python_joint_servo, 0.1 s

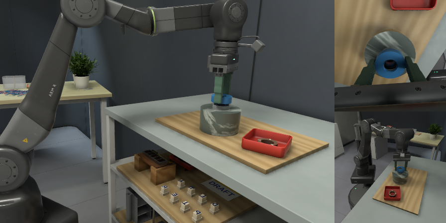R joints -49 35 47 0 98 48, 483 387 991, 0 0 -100, 1 -100 0, 57. Torso joints 253. Base. Camera 720 -347 1154, -47 84 -27, 87 50 3
arm.servo_j([-0.856, 0.609, 0.823, -0.006, 1.709, 0.842])
arm.gripper.move(0.057)
torso.move(0.253)
base.move(0.000, 0.000, 0.000)

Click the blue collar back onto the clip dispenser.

arm.servo_j([-0.858, 0.609, 0.837, -0.006, 1.695, 0.844])
arm.gripper.move(0.045)
